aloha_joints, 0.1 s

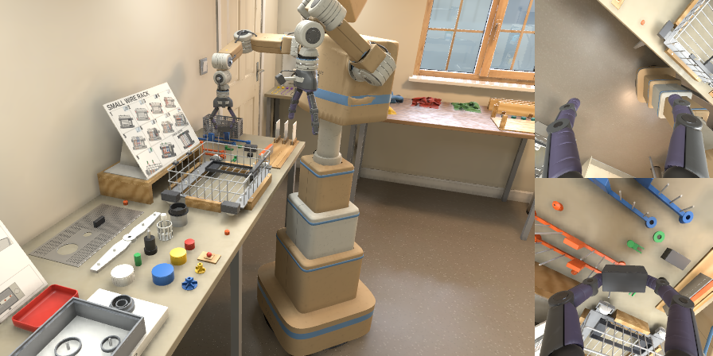R joints 94 52 -113 100 -69 -1 -32, 370 -375 134, 0 0 -100, -98 18 0, 54, tips 0 -35 145, 0 36 146. L joints 130 -13 103 94 84 38 -79, 370 421 397, 0 0 -100, 0 -100 0, 126, tips 0 75 146, 0 -74 147. Torso joints 646. Base. Camera 880 1358 725, -36 -83 -43, -92 38 3
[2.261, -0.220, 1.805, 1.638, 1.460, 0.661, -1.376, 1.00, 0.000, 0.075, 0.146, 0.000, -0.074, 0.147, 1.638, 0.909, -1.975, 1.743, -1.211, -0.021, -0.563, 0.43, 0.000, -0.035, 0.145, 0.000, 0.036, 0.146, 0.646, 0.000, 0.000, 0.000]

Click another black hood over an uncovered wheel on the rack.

[2.261, -0.219, 1.805, 1.639, 1.460, 0.662, -1.376, 1.00, 0.000, 0.075, 0.146, 0.000, -0.074, 0.147, 1.607, 0.733, -1.913, 1.632, -1.243, 0.003, -0.310, 0.31, 0.000, -0.004, 0.136, 0.000, -0.009, 0.129, 0.646, 0.000, 0.000, 0.000]
